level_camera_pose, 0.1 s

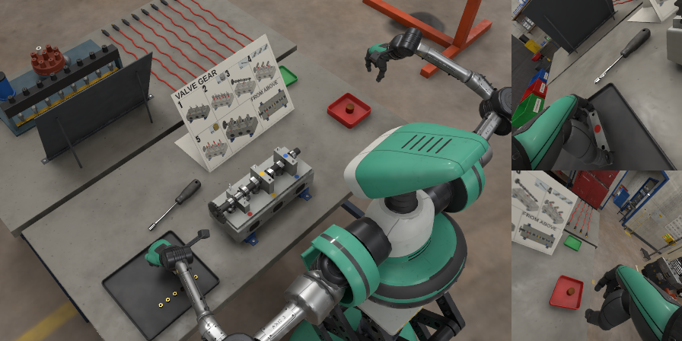R 362 1154 1270, 0 100 0, -43 0 90, 23, tips 15 21 125, 15 73 125, 6 44 74, -10 40 66, -21 39 59. L -281 1380 711, 1 100 0, 69 -1 -72, 54, tips 15 1 125, 15 -93 126, 7 -44 67, -9 -40 60, -21 -39 54. Base. Camera 1404, -1 80 61, 100 2 0
R591789567500600500457500590023t500500500i500500500m500500500r500500500l500500500 L430845428501600500569499428054t500500500i500500500m500500500r500500500l500500500 B500500500

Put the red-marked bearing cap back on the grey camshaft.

Rl501500500 L430843428501600500569499428040t501485501i501515501m500500497r499500498l500500499
